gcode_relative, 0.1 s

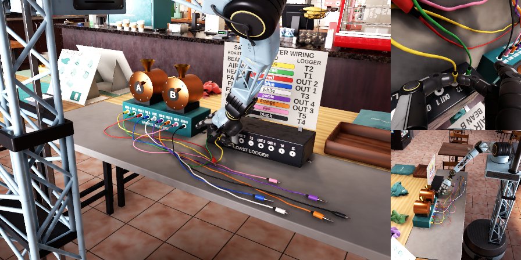R 656 -96 54, 36 54 -76, -8 83 55, 4, tips 0 -16 159, 30 94 176, 0 11 161, -30 94 176. Base. Camera -430 -819 586, 73 57 -36, 62 -78 3

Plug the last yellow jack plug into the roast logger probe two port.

G91 G1 X2.1 Y-0.2 Z0.0 A0.0 B0.0 C0.0 S0.0
M100 (thumb) 0.0 1.5 -1.0
M100 (middle) 0.0 -2.5 -2.0
